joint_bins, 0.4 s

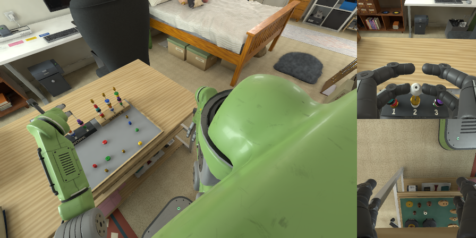R joints 51 -34 68 80 118 150 -22, 286 -449 -5, 0 0 -100, 1 100 0, 126, tips 18 -74 147, 18 74 147, -18 74 147, -18 -74 147. L joints -21 11 42 69 139 77 -93, 732 30 185, 86 -1 -51, -1 -100 -1, 9, tips 18 15 129, 18 -10 128, -18 -16 130, -18 16 130. Torso joints 633. Base. Camera 82 -56 671, 40 -44 -81, -74 -68 0

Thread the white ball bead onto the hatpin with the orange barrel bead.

128 128 128 128 128 128 128 255 128 128 128 128 128 128 128 128 128 128 128 128 126 115 110 137 129 81 158 19 128 128 128 128 128 128 128 128 128 128 128 128 128 128 128 128
